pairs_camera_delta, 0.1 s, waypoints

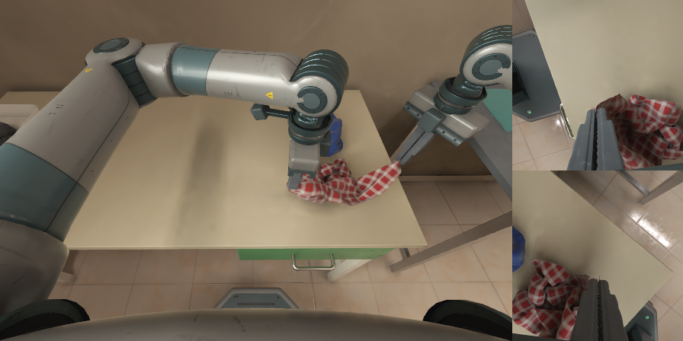R 374 -33 564, 0 57 82, 51 71 -49, 2. L 88 28 522, 0 57 82, 14 -81 57, 2. Base. Head 0 55. Camera 1423, 0 -57 -82

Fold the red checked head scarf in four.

R: position x=-2 y=-15 z=-51 rotation rx=+0.1 ry=+8.7 rz=+12.6 grip=-1 | L: position x=-34 y=-45 z=-30 rotation rx=-0.1 ry=-0.2 rz=+0.0 grip=-1 | base forward=+0 left=+0 turn_left=+0.0 | head pan=+0.2 tilt=+0.0
